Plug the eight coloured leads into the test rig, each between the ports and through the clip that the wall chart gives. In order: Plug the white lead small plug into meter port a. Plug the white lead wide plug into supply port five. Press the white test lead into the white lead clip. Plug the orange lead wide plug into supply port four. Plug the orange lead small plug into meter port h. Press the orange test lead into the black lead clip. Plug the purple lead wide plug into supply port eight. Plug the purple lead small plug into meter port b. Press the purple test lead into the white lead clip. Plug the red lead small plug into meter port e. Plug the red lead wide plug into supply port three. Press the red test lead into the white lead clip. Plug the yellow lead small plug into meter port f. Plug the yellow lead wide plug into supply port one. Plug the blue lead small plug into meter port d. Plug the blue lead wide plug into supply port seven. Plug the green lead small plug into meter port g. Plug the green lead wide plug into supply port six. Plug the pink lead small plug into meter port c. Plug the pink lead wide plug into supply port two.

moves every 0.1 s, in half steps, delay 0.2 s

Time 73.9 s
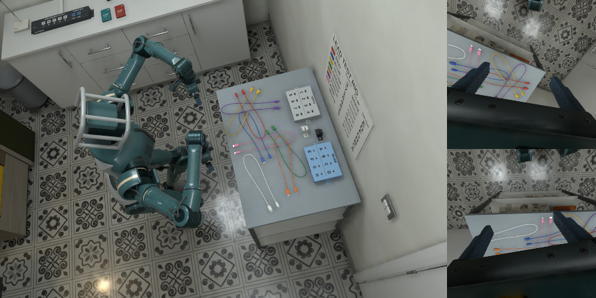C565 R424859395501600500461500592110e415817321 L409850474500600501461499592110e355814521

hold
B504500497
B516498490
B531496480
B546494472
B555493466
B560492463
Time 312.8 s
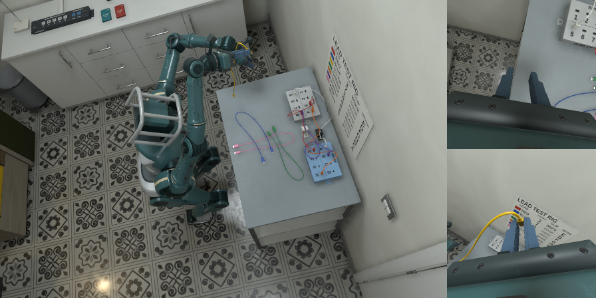C565 R480762458584532545555446436011e422802387 L474883534542590509520501402029e381850551

hold
hold
hold
R500500500
hold
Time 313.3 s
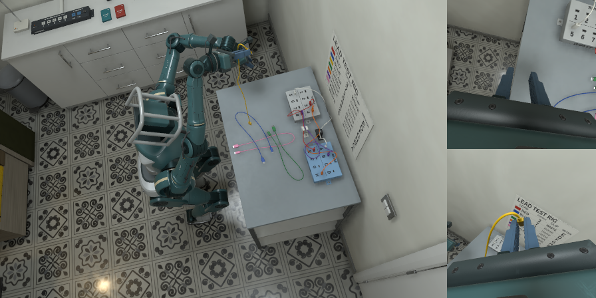C565 R480762458584532545555446436011e423802386 L474883534542590509520501402029e381850552

hold
hold
hold
hold
hold
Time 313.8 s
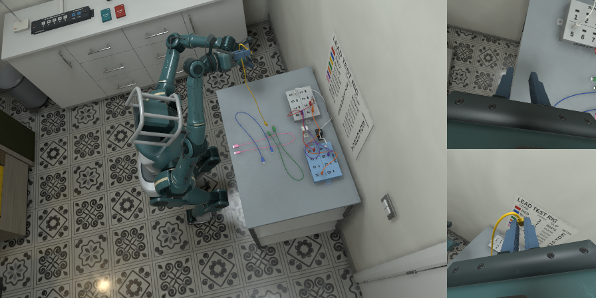C565 R480762458584532545555446436011e423802386 L474883534542590509520501402029e381850552

hold
hold
hold
hold
hold
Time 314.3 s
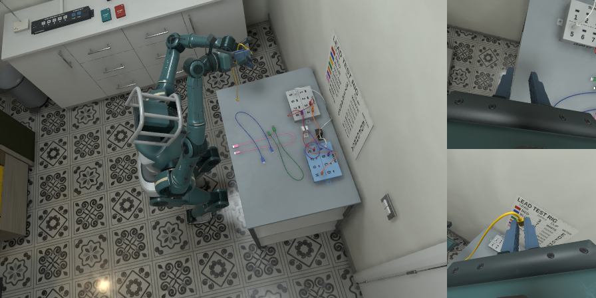C565 R480762458584532545555446436011e423802386 L474883534542590509520501402029e381850552

hold
hold
hold
hold
hold
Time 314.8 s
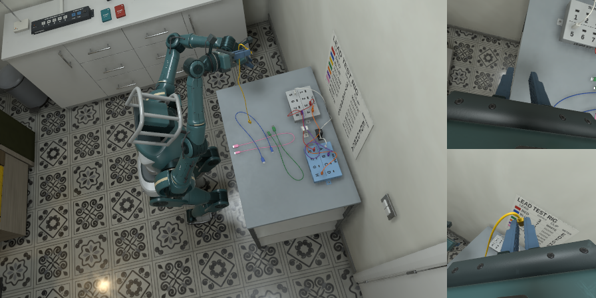C565 R480762458584532545555446436011e423802386 L474883534542590509520501402029e381850552

hold
hold
hold
hold
hold
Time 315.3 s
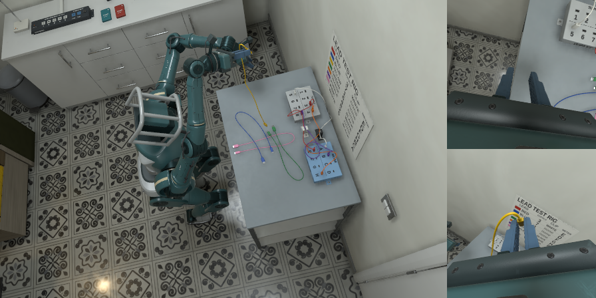C565 R480762458584532545555446436011e423802386 L474883534542590509520501402029e381850552

hold
hold
hold
hold
hold
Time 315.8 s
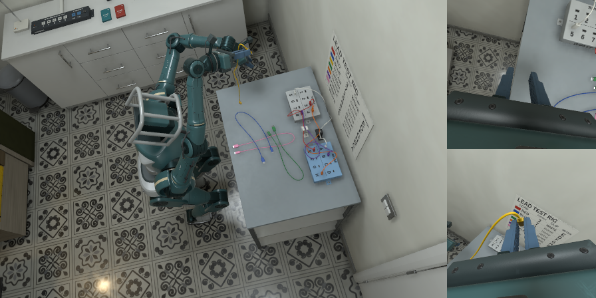C565 R480762458584532545555446436011e423802386 L474883534542590509520501402029e381850552

hold
hold
hold
hold
hold
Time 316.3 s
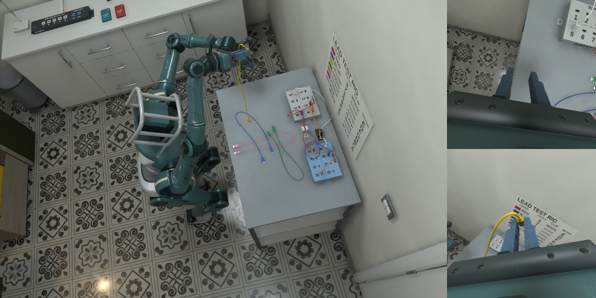C565 R480762458584532545555446436011e423802386 L474883534542590509520501402029e381850552

hold
hold
hold
hold
hold
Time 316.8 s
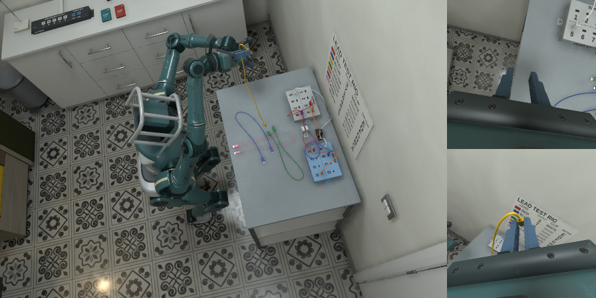C565 R480762458584532545555446436011e423802386 L474883534542590509520501402029e381850552

hold
hold
hold
hold
hold
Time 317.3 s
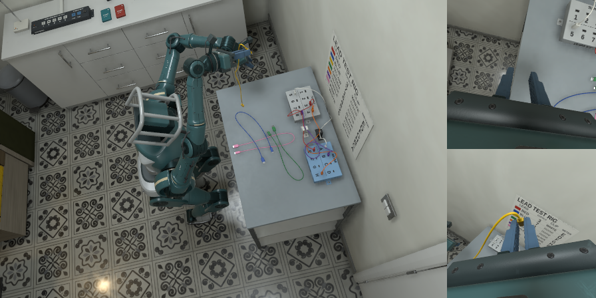C565 R480762458584532545555446436011e423802386 L474883534542590509520501402029e381850552

hold
hold
hold
hold
hold
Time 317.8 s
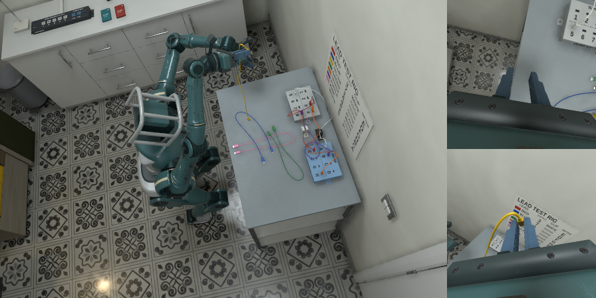C565 R480762458584532545555446436011e423802386 L474883534542590509520501402029e381850552

hold
hold
hold
hold
hold
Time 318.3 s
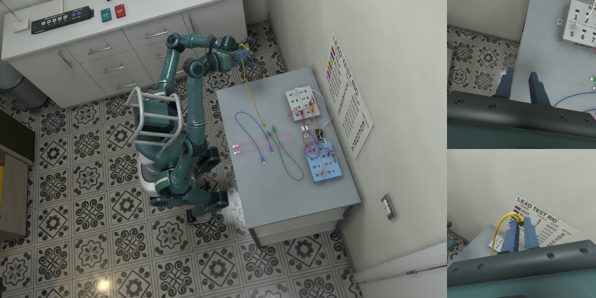C565 R480762458584532545555446436011e423802386 L474883534542590509520501402029e381850552

hold
hold
hold
hold
hold
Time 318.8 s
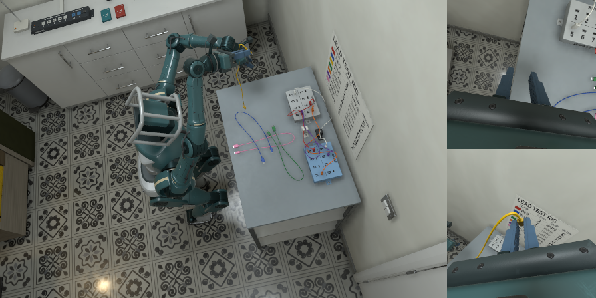C565 R480762458584532545555446436011e423802386 L474883534542590509520501402029e381850552

hold
hold
hold
hold
hold
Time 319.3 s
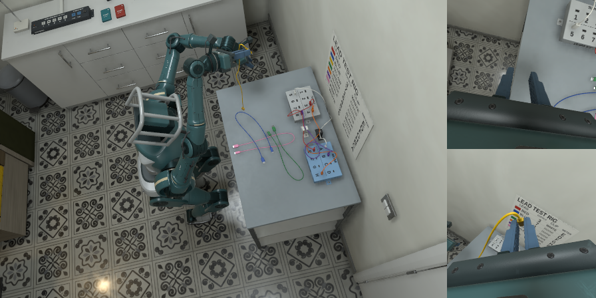C565 R480762458584532545555446436011e423802386 L474883534542590509520501402029e381850552

hold
hold
hold
hold
hold
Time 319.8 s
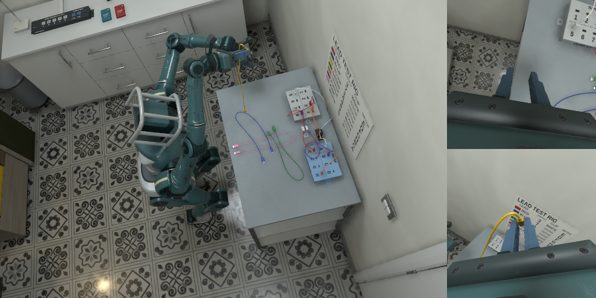C565 R480762458584532545555446436011e423802386 L474883534542590509520501402029e381850552

hold
hold
hold
hold
hold
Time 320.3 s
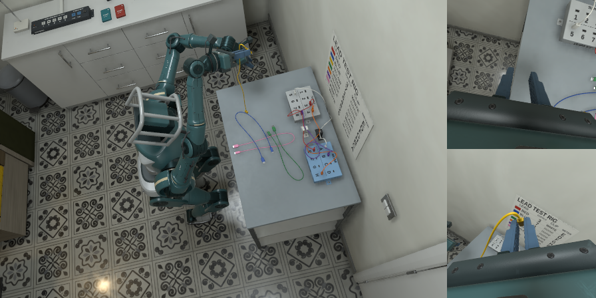C565 R480762458584532545555446436011e423802386 L474883534542590509520501402029e381850552

hold
hold
hold
hold
hold
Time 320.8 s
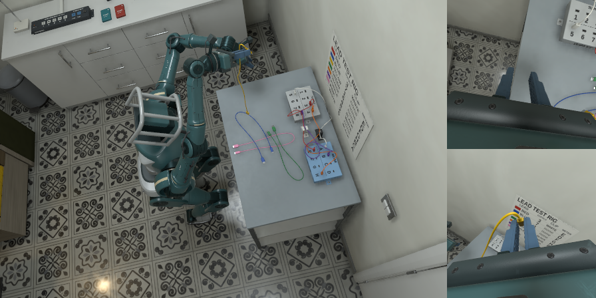C565 R480762458584532545555446436011e423802386 L474883534542590509520501402029e381850552

hold
hold
hold
hold
hold
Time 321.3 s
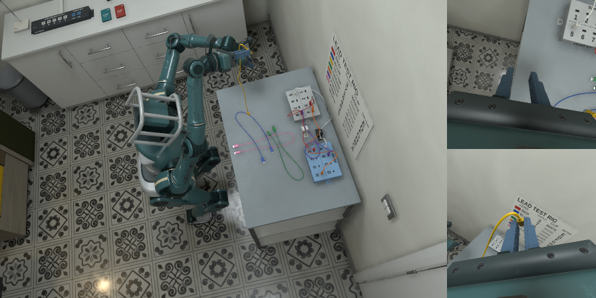C565 R480762458584532545555446436011e423802386 L474883534542590509520501402029e381850552

hold
hold
hold
hold
hold
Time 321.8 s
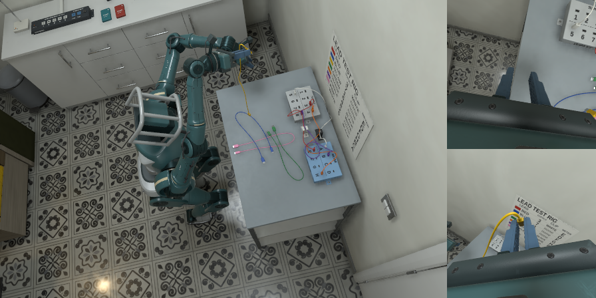C565 R480762458584532545555446436011e423802386 L474883534542590509520501402029e381850552

hold
hold
hold
hold
hold
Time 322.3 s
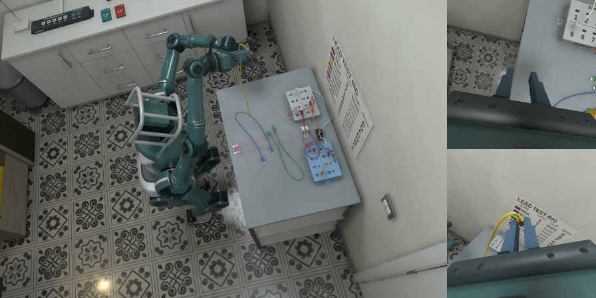C565 R480762458584532545555446436011e423802386 L474883534542590509520501402029e381850552

hold
hold
hold
hold
hold
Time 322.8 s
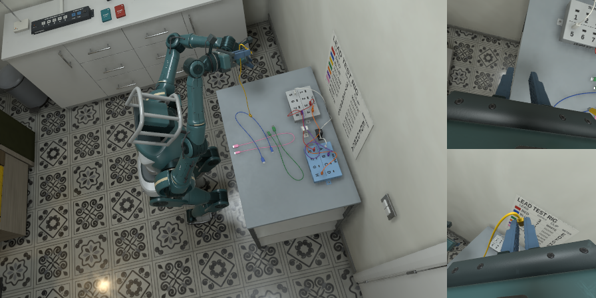C565 R480762458584532545555446436011e423802386 L474883534542590509520501402029e381850552

hold
hold
hold
hold
hold
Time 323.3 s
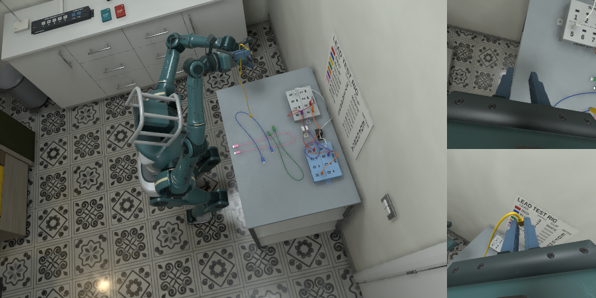C565 R480762458584532545555446436011e423802386 L474883534542590509520501402029e381850552

hold
hold
hold
hold
hold
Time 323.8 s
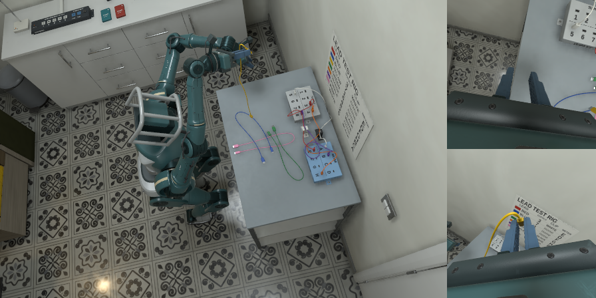C565 R480762458584532545555446436011e423802386 L474883534542590509520501402029e381850552

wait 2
R498502487500502500500
R496502471500504500500
R494504448500504500500
R492506429500506502500
R490510408500508502500
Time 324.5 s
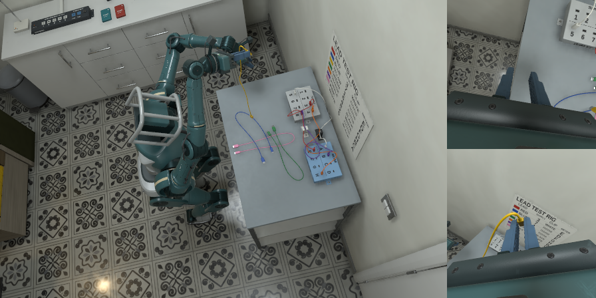C565 R480762455584532544554446435011e424802383 L474883534542590509520501402029e381850552

R486510395500510502500
R486510387500510502500
R486508389500510502500
R486508389500510502500
R485510391498510500500
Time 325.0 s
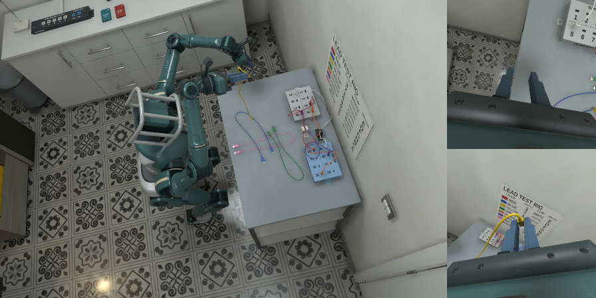C565 R477764432587532538549446432011e428803360 L474883534542590509520501402029e381850552

R486510389500510500500
R488510389500512502500
R487508391500512502500
R486510395500510500500
R488516408502508500500
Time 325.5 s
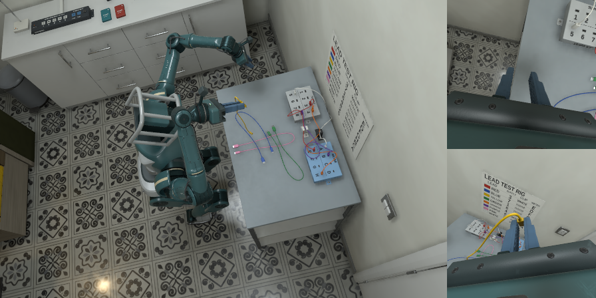C565 R473766403590532529543446427011e427807339 L474883534542590509520501402029e381850552

R491526425504508503500
R496536450505508505500
R500546471507508507500
R506552489506506509500
R514552501508504512500
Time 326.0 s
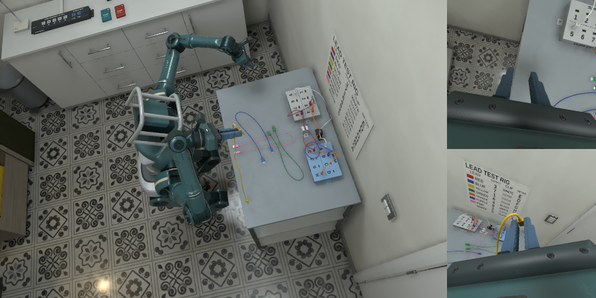C565 R470772381592533523538449423011e425815324 L474883534542590509520501402029e381850552

R531548510508504512500
R549542518508506510500
R571534524510506510500
R587528532510506510500
R601530535508504510500
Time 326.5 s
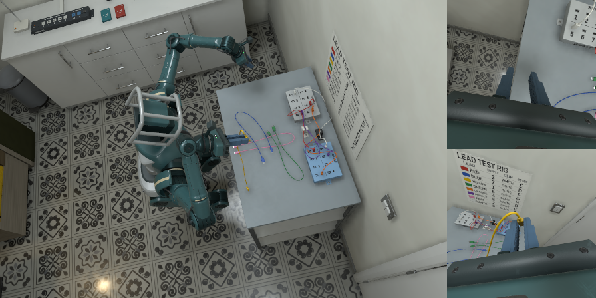C565 R476784381590539521538457418011e429821321 L474883534542590509520501402029e381850552

R607538538509504508500
R605552535509506508500e535516527
R599566534509506508500
R585582531509506508500
R574600529511506508500
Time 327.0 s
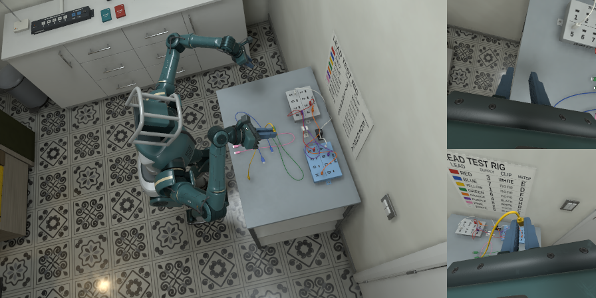C565 R502794390587546520537468413011e438823329 L474883534542590509520501402029e381850552

R556612527511506508500
R539620528508506510500
R520626531508506510500
R510628533508508510500
R500630533508508510500e514540493
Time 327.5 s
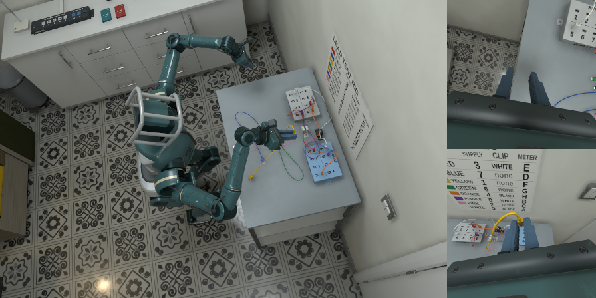C565 R520820398584551519534478409011e447834331 L474883534542590509520501402029e381850552

R495630534508506510500
R493630527508506510500
R494632521508508512500
R499632514508508512500
R509630508508506510500e511552498
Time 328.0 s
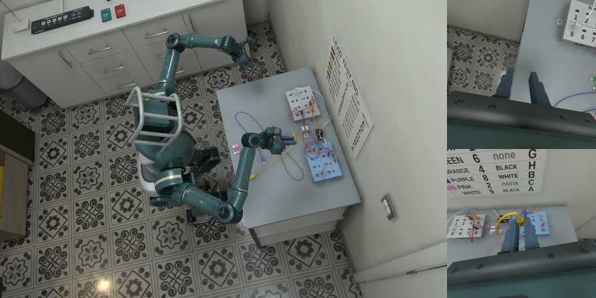C565 R521854406581556518529487405011e451846329 L474883534542590509520501402029e381850552

R529622500506508509500e510546502
R548612495506508509500e512544511
R571594492507506507500e515542517 Le496494499
R586576489507506505500e517536528
R588560487505504505500
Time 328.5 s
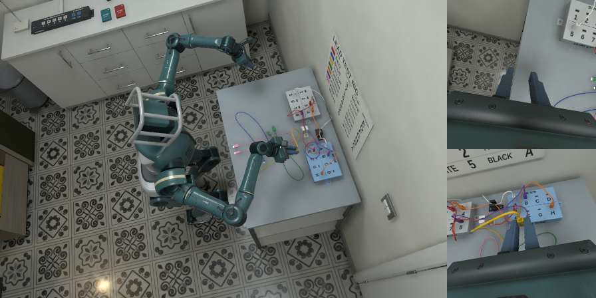C565 R526886408577562515523496403011e454859330 L474883534542590509520501402029e381850552

R577550491504502503500
R556540495
R537536499
R520528502
R510518502
